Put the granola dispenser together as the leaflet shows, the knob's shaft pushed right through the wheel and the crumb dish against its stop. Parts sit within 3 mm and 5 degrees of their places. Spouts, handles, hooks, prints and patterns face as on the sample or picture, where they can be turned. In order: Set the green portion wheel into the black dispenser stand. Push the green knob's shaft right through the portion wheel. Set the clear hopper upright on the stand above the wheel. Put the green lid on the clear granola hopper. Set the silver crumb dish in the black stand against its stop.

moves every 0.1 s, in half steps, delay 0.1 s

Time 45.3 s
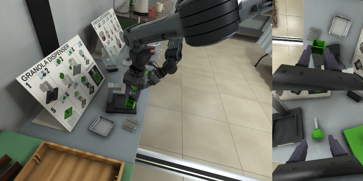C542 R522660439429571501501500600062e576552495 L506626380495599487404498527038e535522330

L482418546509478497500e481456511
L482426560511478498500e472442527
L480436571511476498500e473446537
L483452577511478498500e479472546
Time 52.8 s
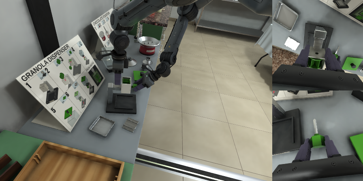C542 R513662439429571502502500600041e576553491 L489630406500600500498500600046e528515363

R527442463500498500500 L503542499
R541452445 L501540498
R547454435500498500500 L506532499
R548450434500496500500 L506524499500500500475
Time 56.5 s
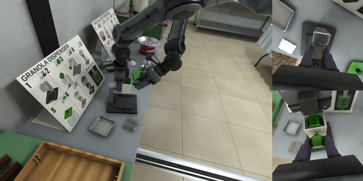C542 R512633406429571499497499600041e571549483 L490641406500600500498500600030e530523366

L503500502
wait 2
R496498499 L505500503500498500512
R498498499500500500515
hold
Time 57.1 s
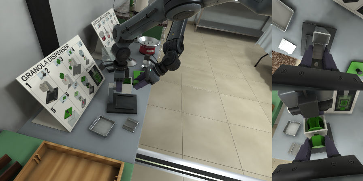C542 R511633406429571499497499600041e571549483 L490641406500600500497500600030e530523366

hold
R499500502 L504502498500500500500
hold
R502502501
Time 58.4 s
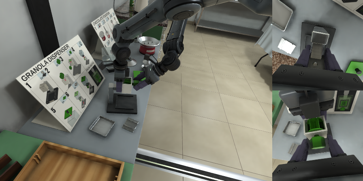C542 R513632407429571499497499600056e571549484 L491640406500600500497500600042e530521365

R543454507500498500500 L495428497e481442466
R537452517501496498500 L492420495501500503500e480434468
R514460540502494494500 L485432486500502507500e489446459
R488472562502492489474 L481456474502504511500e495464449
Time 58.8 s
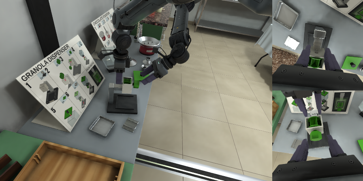C542 R520622411431572497494499600056e571547495 L489624405497600501498499600042e526509357

R467488579503488488500 L478492457504508519500
R453494586503486485500 L474524445506510528482e508510429
R448498590503486485500 L477544440506512530500e520536415
R450500591503486485500 L482548443507512533500e525540418
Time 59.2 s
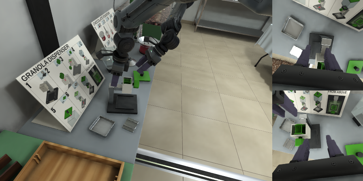C542 R511620430439579492484498599035e576545511 L484627394479598505506496600042e528510341

R450500591504486486500 L491546448506512535500e528536428
R449500593505486484500 L498544456508512536500e533540431
R450502594504486483500 L504542462508514536500e538542434
R451500593503488485500 L507538464506514535500e541548441
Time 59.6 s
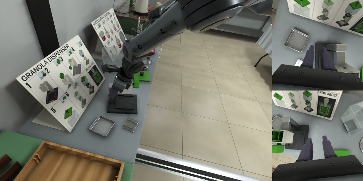C542 R500620450450586488473498596030e576538520 L483636384455588513517494598024e535519327

R451498593503486485500 L508534469507512533500e547552447
R451496593504486483500 L513532473509512534500e550556456
R453494594505486484500 L513528473508512536500e546554470
R455498587504486486500 L515528474508514536500e544558484
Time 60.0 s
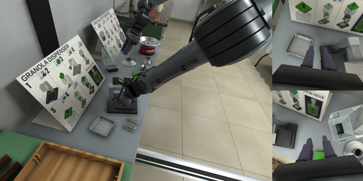C542 R489619471462591486463499593030e573530522 L485643377436574522527495596024e545530317

R461510567502488489500 L515526477508514536500e549564491
R469522544501492491500 L515526477508512536500e552570501
R481534518 L510534480505512532500e545572522
R484534502 L503540488504510527500
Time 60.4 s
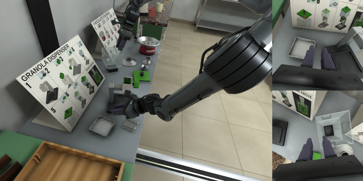C542 R482624481469594485457501590030e567528516 L488650371422555531537499593024e555544318

R492522497 L492540502503506517500
L486538507
L488522507
R498500499 L496508502
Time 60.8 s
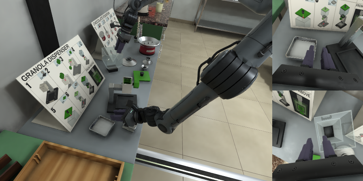C542 R481626481469594485457500590030e567530514 L486657373419548535539500592024e559554327

hold
hold
hold
hold
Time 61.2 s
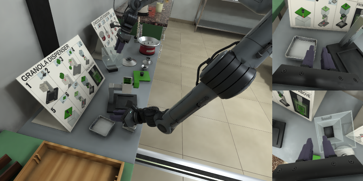C542 R481626481469594485457500590030e566530513 L486657372419548534539500592024e559554327

hold
hold
R499500502
hold
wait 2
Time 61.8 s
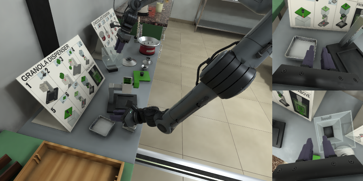C542 R481626481469594485457500590030e566530513 L486657372419548534539500592024e559554327

R495516497
R492530495
R491534492
R490528493
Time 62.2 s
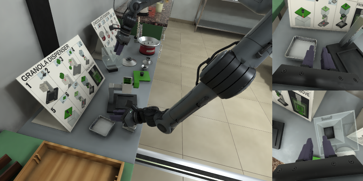C542 R479632480469594485457501590030e565532507 L486657372419548534539500592024e559554327

R491526496
R492524497
R495516497
hold
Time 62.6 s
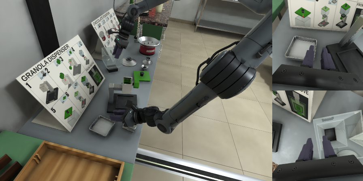C542 R478636479469594485457500590030e563534500 L486657372419548534539500592024e559554327

hold
R502500501503500499470
hold
R500498500500500500500
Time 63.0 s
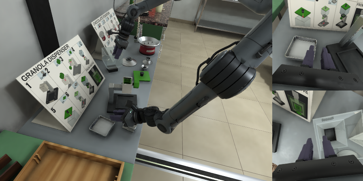C542 R478636479469594486457499590027e563533500 L486657372419548534539500592024e559554327

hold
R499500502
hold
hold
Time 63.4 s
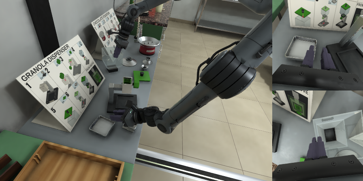C542 R478636479469594486457500590003e563533500 L486657372419548534539500592024e559554327

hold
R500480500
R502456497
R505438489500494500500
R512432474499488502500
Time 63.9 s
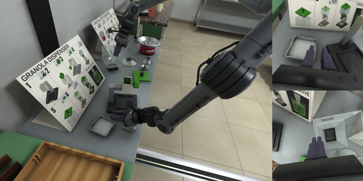C542 R478630479469594486457500590005e564530507 L486657372419548534539500592024e559554327

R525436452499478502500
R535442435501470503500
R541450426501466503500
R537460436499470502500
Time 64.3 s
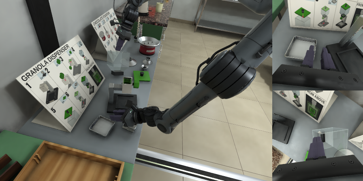C542 R484616467470593480441499581000e565525516 L486657372419548534539500592024e559554327

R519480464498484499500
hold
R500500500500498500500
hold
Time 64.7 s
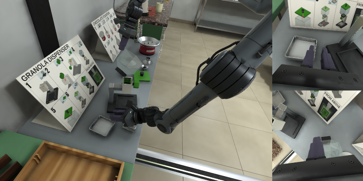C542 R488612461473593477433499574000e565524516 L486657372419548534539500592024e559554327

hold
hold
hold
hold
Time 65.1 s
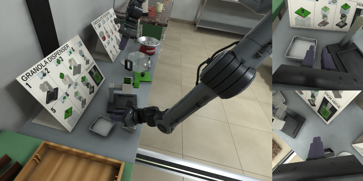C542 R488612461473593477432499574000e565524516 L486657372419548534539500592024e559554327

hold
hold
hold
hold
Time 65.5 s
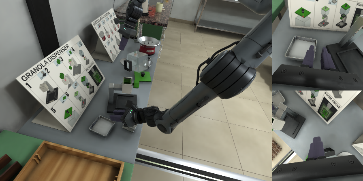C542 R488612461473593477432499574000e565524516 L486657372419548534539500592024e559554327

hold
R514504512490508501527
R527506525480518501500
R535510535476522501500
R534508532473524501500
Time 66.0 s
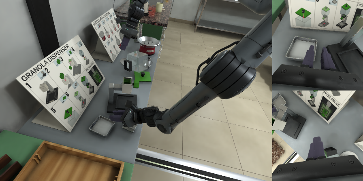C542 R492613464470591470439506579000e573527526 L486657372419548534539500592024e559554327

R534508532472524503500
R535508535472524503500
R535510535471524500500
R535508535471524500500
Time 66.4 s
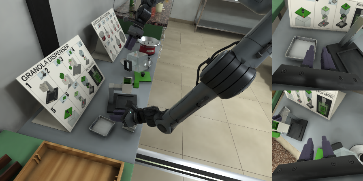C542 R499615472462583459454522586027e588532537 L486657372419548534539500592024e559554327

R535508535473524501500
R535508535473524501500
R534508536472524503500
R534508536472524503500
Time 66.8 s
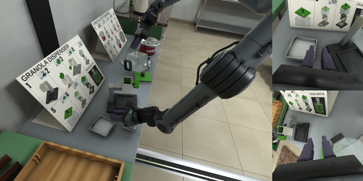C542 R507617479453572450470541586027e603535545 L486657372419548534539500592024e559554327

R535508537472524503500
R534508536473522501500
R535510535473522501500
R532508535472524503500
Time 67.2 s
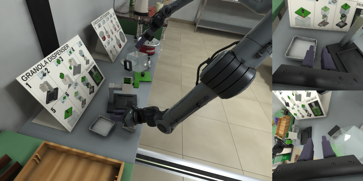C542 R514619488442561445485558580027e617536549 L486657372419548534539500592024e559554327

R532510535473524501500
R532510535473524501500
R530510534473524501500
R531510532473524501500
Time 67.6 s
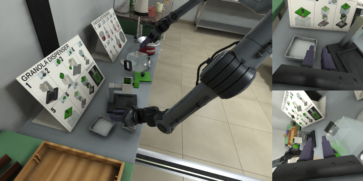C542 R522621495432548445498574568027e627538550 L486657372419548534539500592024e559554327

R527510532472526503500
R527512532472526503500
R527512528473524501500
R526514526473524501500
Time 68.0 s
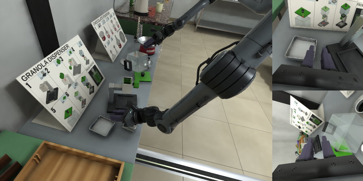C542 R528623502421536450508586550027e636542548 L486657372419548534539500592024e559554327

R524518525473524501500
R522518521473524501500
R520520520475524502500
R520524518473524501500
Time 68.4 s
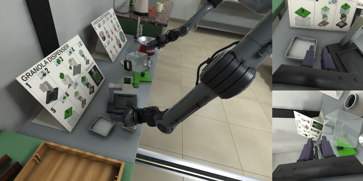C542 R533627508412526459514595529027e642548543 L486657372419548534539500592024e559554327

R517526514473524501500
R514528512473526501500
R512528510472526503500
R509530508475524502500
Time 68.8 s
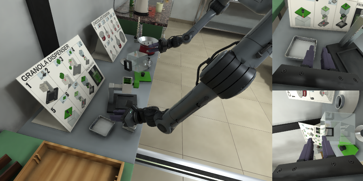C542 R537632511406517472517598505027e646557533 L486657372419548534539500592024e559554327

R497528508476522501500
R487526506478520500500
R471518500487512501500
R463510495
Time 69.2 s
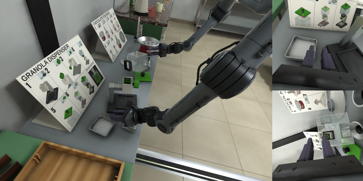C542 R536639512402513484515598486027e645564523 L486657372419548534539500592024e559554327

R473502497
hold
hold
hold
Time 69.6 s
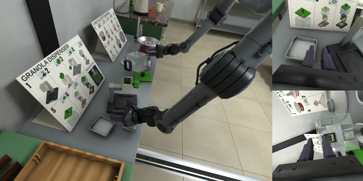C542 R532639512402512485514598485027e643565522 L486657372419548534539500592024e559554327

R482502498
R467504495
R462504492
R467504493
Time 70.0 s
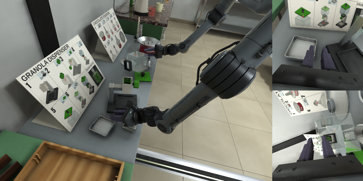C542 R527640511402512484514598485027e638567520 L486657372419548534539500592024e559554327

R472504496
R476504496
R476504496
R479502496
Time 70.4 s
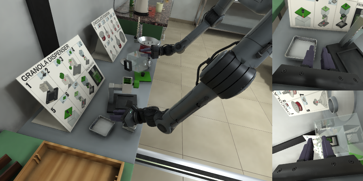C542 R521641510402512484514598485027e633568518 L486657372419548534539500592024e559554327

R487500498
hold
hold
R501502498498500499473
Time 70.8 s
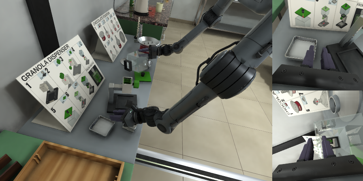C542 R518641510402512485514598485027e632568517 L486657372419548534539500592024e559554327

hold
R500500500500500500500
hold
hold
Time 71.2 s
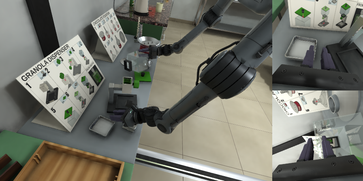C542 R518641509402512484515598485019e632568517 L486657372419548534539500592024e559554327

hold
hold
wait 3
R500478500
R499454497
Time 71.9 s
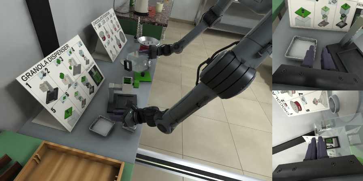C542 R519641509402513485515598485007e633568519 L486657372419548534539500592024e559554327

R497438486506496499500
R495436468513492499500
R491440444521490497500
R489446426528486494500e495470540
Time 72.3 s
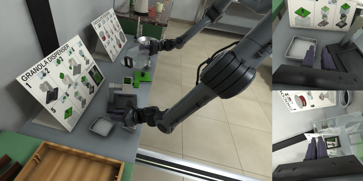C542 R518628504403516482517598493007e638561529 L486657372419548534539500592024e559554327

R488452420529484493500e485474533
R487458422530484494500e482482524
R489460419530484494500
R487460417530484494500
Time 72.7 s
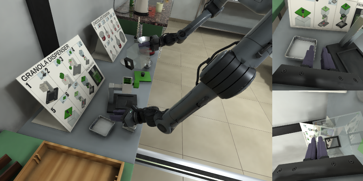C542 R515618487406526476522596518007e634557534 L486657372419548534539500592024e559554327

R486460419529482493500
R487460417529482493500
R489460419530484494500
R489460419530484494500
